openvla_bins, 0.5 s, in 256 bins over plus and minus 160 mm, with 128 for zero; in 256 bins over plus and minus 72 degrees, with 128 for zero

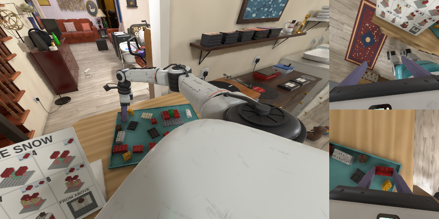R -251 37 741, -21 79 57, -34 -61 72, 62. L -301 251 -64, 0 76 65, 50 -56 66, 128. Base. Head -60 40. Camera 533, 0 -76 -65

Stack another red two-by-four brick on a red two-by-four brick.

131 104 108 128 128 128 104 128 128 128 128 128 128 255 128 128 128 128 128
